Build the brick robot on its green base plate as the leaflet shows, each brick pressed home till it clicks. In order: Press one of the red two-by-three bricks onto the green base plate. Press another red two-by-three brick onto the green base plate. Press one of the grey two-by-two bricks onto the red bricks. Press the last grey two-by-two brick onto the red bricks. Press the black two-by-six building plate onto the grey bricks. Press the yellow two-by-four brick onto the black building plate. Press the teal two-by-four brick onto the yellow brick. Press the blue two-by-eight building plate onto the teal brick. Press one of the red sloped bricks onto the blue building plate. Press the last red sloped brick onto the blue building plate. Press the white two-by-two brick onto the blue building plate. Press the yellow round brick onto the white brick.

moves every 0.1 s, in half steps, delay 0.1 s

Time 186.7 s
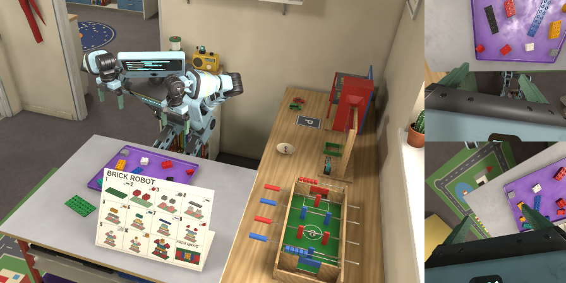C536 R388730640500600500585500447110e351707701 L465734598499600500415500553110e528700639

hold
R500496500 L500498500
R501490501e500498497 L501490501e500488503
R501480501e500494494 L501480501e500476506
R501472501e502486494 L500472503e499468507
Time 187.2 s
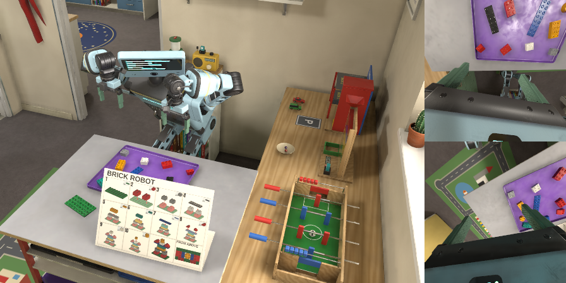C536 R388728640500600500585500447110e351706700 L466732599499600500415500553110e528699639

R501466501e505478497 L500466500e499462507
R500458500e507470498 L500456500e498456509
R499450501499500501500e510464501 L500450500499500501500e496454507
R499450501e511460502 L500450500e496454507
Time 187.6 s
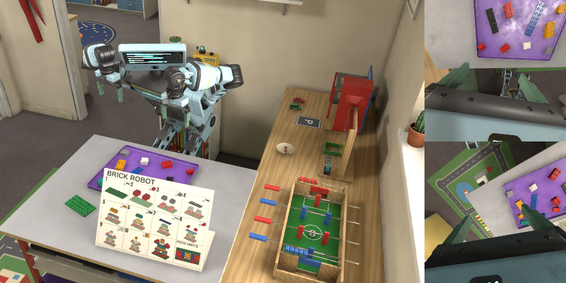C536 R388720640500600500585500447110e353702699 L466724599499600499415500553110e528691641

R500454500e512458505 L500454500e496454507
R501460499e509458505 L500458500e495456506
R500460500e509458505 L500460500e496458504
R500458500e509458505 L500460500e496460504
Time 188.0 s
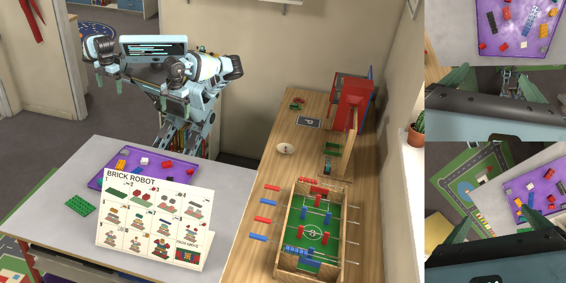C536 R389710641500600499585500448110e355692700 L466714599499600499415499553110e527681642

R500460500e507460504 L500460500e497460503
R500460500e507460504 L500458500e497458503
R500458500e509458505 L500456500e496458504
R500460500e509458505 L500460500e496460504
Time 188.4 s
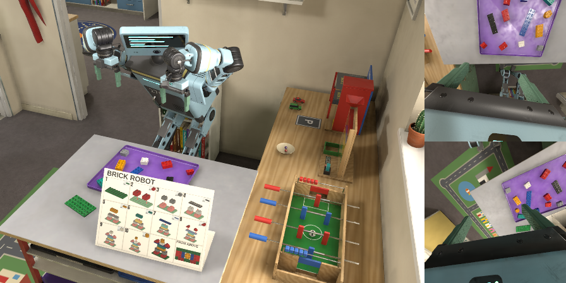C536 R388700641500600499585500447110e357683701 L466704599499600499415499553110e526672643

R500460500e507460504 L500462500e497460503
R500458500e507458504 L500458500e499458504
R500454500e509456505 L500456500e496456504
R500454500e510456504 L500454500e498456506
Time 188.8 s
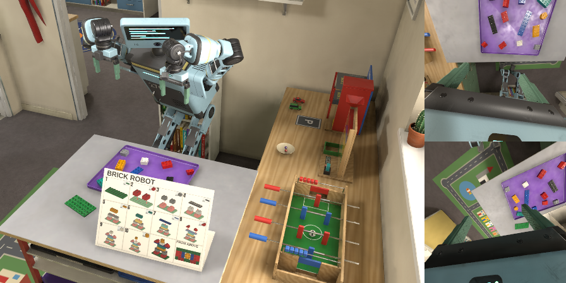C536 R388691641500600499585500447110e359674702 L466695599499600499415499553110e526662644

R500454500e509456505 L500454500e498456506
R500456500e509456505 L500456500e498454506
R500458500e509458505 L501458501e499454507
R500456500e509456505 L501456501e499456507
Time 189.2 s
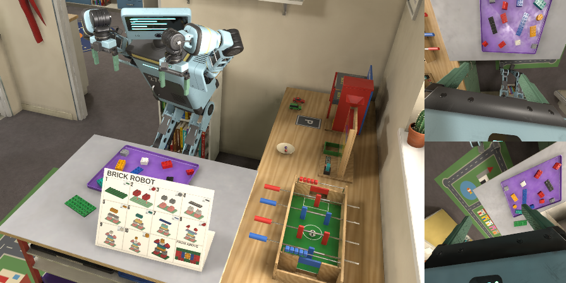C536 R389681641500600499585500448110e361664703 L466685599499600499415499553110e525652645

R501452501e510454506 L500454500e498454506
R501456501e510456506 L500456500e499452507
R500456500e510456506 L500456500e498452509
R500458500e513458506 L500456500e498452509
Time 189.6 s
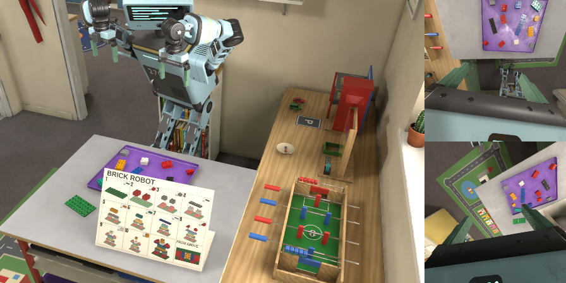C536 R389671641500600499585500447110e364654705 L466675599499600499415499553110e524642647

R500458500e515458508 L500458500e498452509
R499466499e515460508 L500466500e496454507
R499474499e513466509 L499476499e498458506
R498486496e512478505 L498488496e496474502
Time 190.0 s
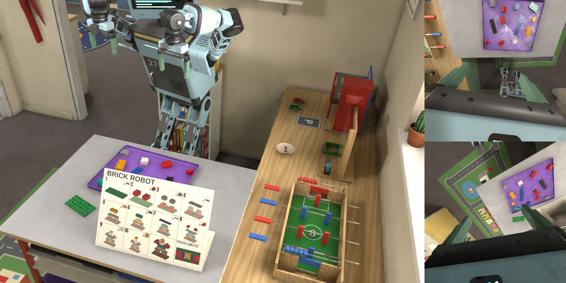C536 R389663641500600499585500447110e367645706 L466667599499600499415499553110e523632648

R497496495501500499500e508492499 L498496496501500499500e496490499
R498506496 L498504496
hold
hold
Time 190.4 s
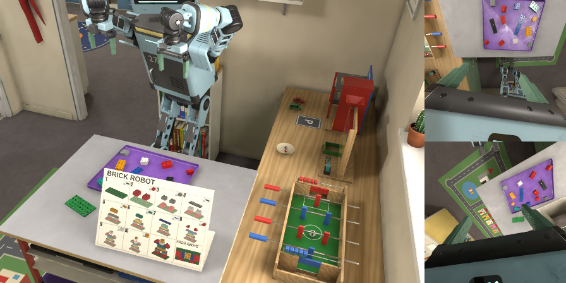C536 R388663640501600500585500448110e369643706 L465667598500600500415500553110e522628648

hold
hold
B501501501
B503504507
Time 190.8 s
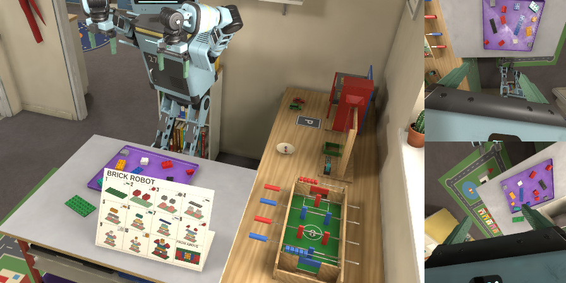C536 R388662640500600500585500448110e369643706 L465666598499600500415500553110e522628648

B507508516
B512513527
B516519536
B520524544
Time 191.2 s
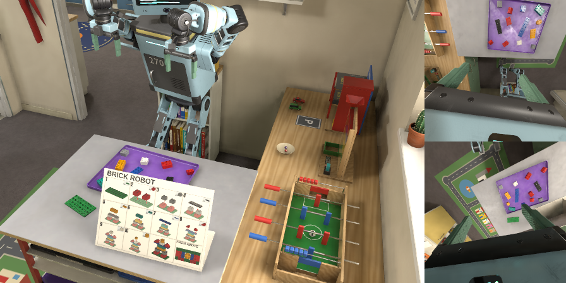C536 R396662631501600500588499453110e372643698 L476666594500600499412500548110e528628647

B523528551
B525531557
B527534564
B529536568
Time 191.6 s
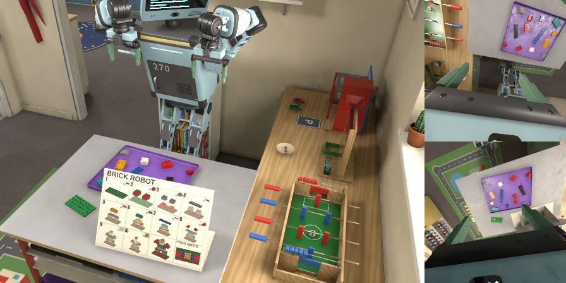C536 R421662608500600500595500468110e385643672 L505666584500600499406500533110e547628645

B530537570
B531538571
B531538571
B530538571
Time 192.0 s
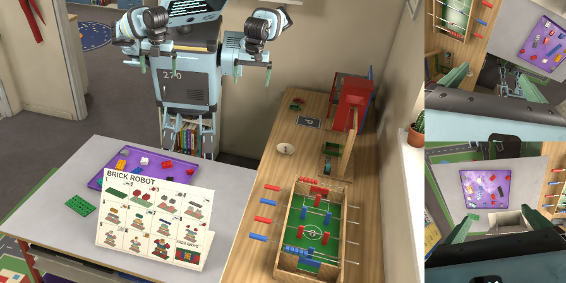C536 R459662584500600500599500489110e410643639 L547666579499600499401500512110e574628648

B529537568
B528535565
B525532559
B522528552
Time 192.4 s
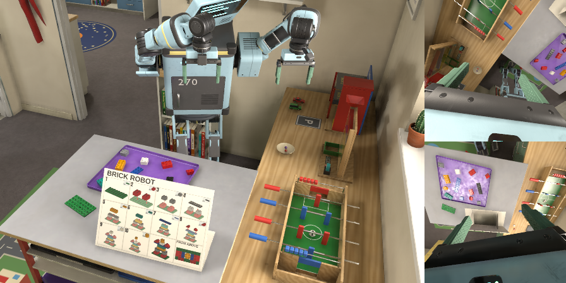C536 R500662569500600500600500509110e441642613 L587666582499600499400499492110e600628655

R495498503 B520524546
B517519538
B513515529
B509510519
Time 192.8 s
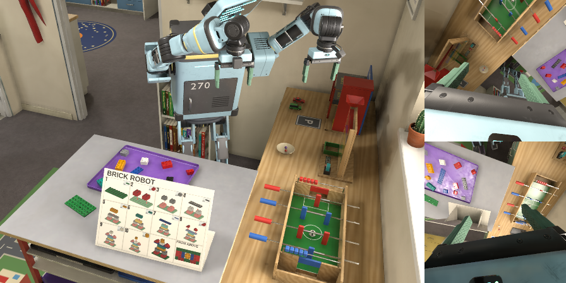C536 R527662565500600500597500522110e465643600 L611666589499600499402499479110e616628664

B505505510
hold
hold
hold
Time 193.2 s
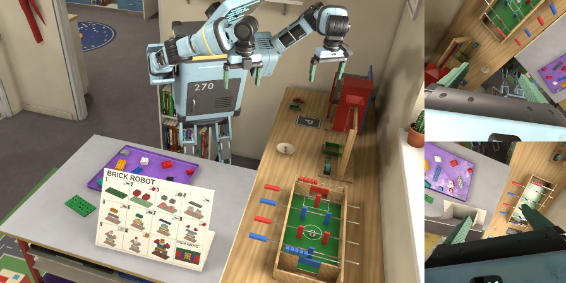C536 R532662564500600500597500525110e471643596 L616666591500600499403499476110e620628666

hold
hold
hold
hold
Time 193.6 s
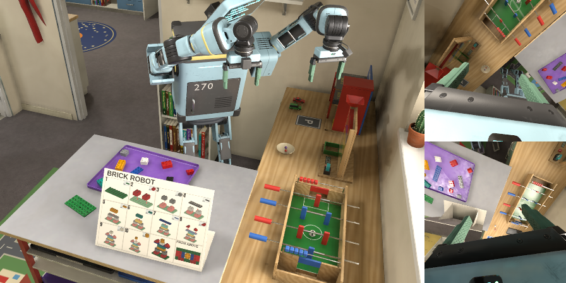C536 R532662564500600500597500525110e471643596 L616666591500600499403500476110e619628666

R497502500500500500460
R489516506500506500460 L500500500
R477534511500512500460e444494482
R463550518500518500460e420490482
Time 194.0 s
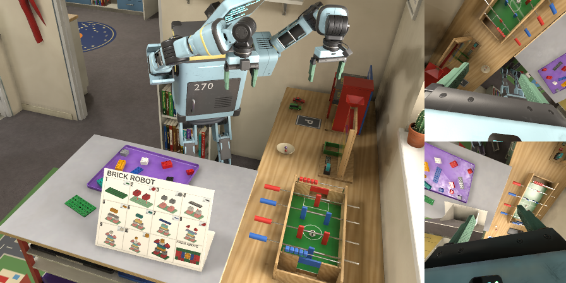C536 R531665565500600500598500522085e469643595 L616666591500600499403500476110e619628666

R453562523500524500469e411496483
R445576526500528500500
R441584528501532499500
R441582531501532499500
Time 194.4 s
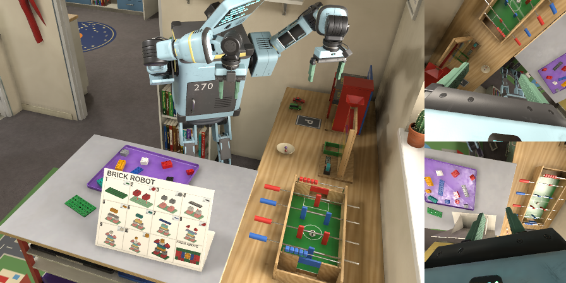C536 R520680570500600499600500503046e450643591 L616666591500600499403500476110e620628666

R440584532501532501500
R440586532501532501500e426524496
R441584531500530500500e429524499
R439584529500532500500e430538497 Le500500500
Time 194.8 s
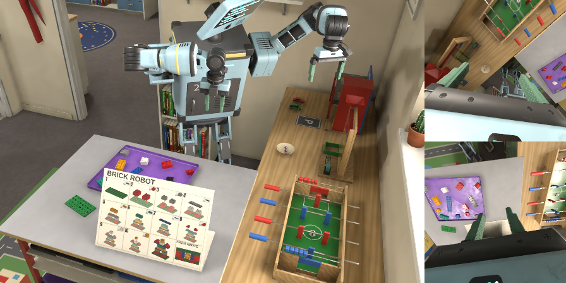C536 R506698577500600500598500478046e432649588 L616666591500600499403500476110e620628666

R439584529500532500500
R439584529500532500500
R440586532501532501500
R441584531501530499500
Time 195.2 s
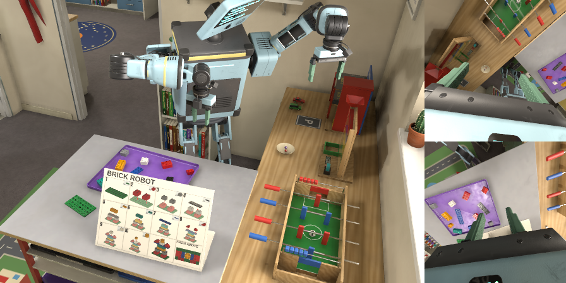C536 R493717583500600499590500455046e417657588 L616666591500600499403500476110e620628666

R439586529500532500500e443532513
R438586531500532500500
R438584531500532500500
R438584531501532501500
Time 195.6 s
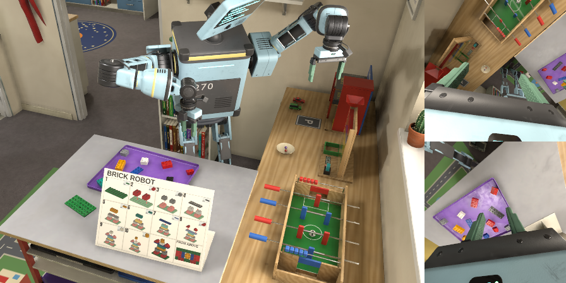C536 R480736590500600500576499435046e405665590 L616666591500600499403500476110e620628666

R439586529501532501500
R442586529500530500500e452546524
R442586529500530500500e455546527
R444588530500532500500e458550529
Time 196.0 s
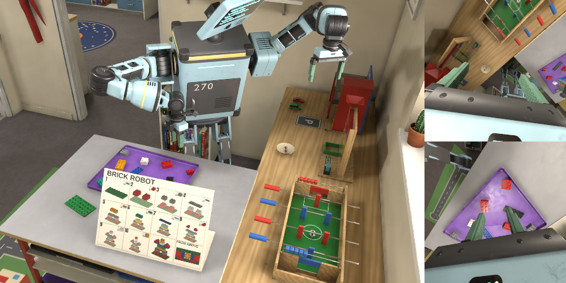C536 R467755596500600500559500419046e394676595 L616666591500600499403500476110e620628666

R449588527500530500500e462550528
R459582520499528501500e472548523
R470574516499524501500e481554518
R483552507500516500500e489538512
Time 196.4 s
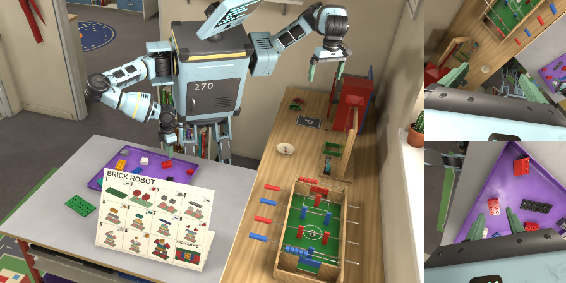C536 R457774601500600500539500408046e386687601 L616666591500600499403500476110e620628666

R492534503500508500500
R500514500
R500506500500502500500
hold
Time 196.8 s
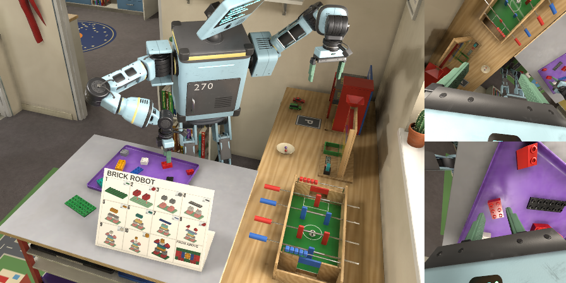C536 R455780602500600500534500406046e385692602 L616666591500600499403500476110e619628666

R500500500500500500500
hold
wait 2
R499512499
R497524497
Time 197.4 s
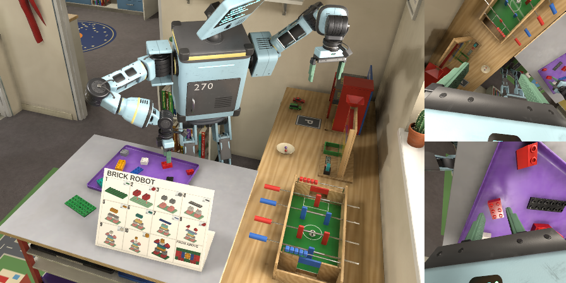C536 R455780602500600500533500406046e385693602 L616666591500600499403500476110e620628666

R496534496503500500500
R496538496
R499530499
R500516500
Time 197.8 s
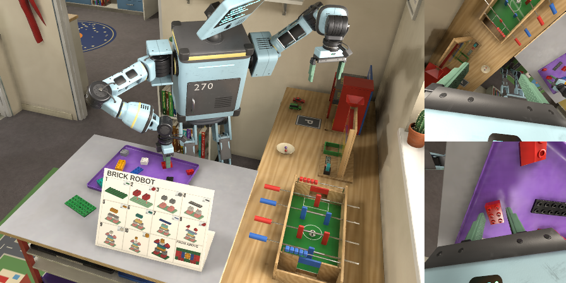C536 R454788601500600502533502406046e386696601 L616666591500600499403500476110e620628666

R500506500
hold
hold
hold
R500500500501500499460
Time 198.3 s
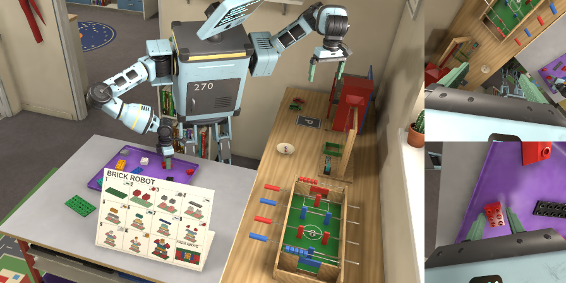C536 R454789601500600501533501406046e387697601 L616666591500600499403500476110e619628666

R500500500501500499460
R500500500500502500460
R500500500500500500469
R500500500500500500500
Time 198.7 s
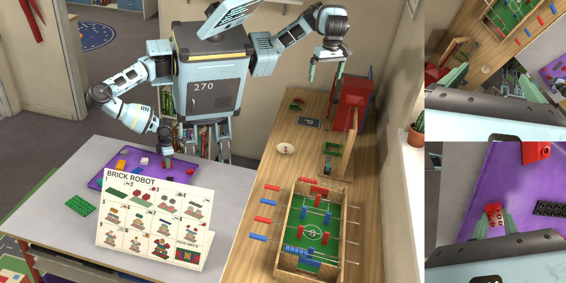C536 R454789601501600502533502406031e386697601 L616666591500600499403500476110e620628666

hold
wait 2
R500478500
R497456497500506500500
R484444485500524500500
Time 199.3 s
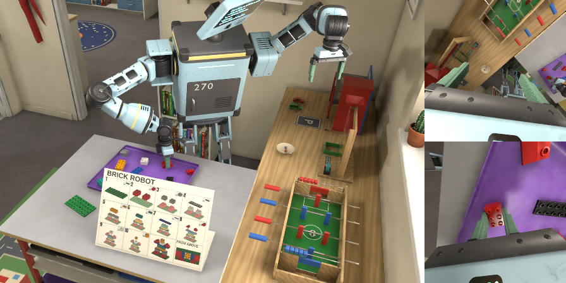C536 R454787601501600502533502405031e386696602 L616666591500600499403500476110e619628666

R464444468500544500500
R443454450499558501500
R427470435499566501500e457478555
R420484427500568500500
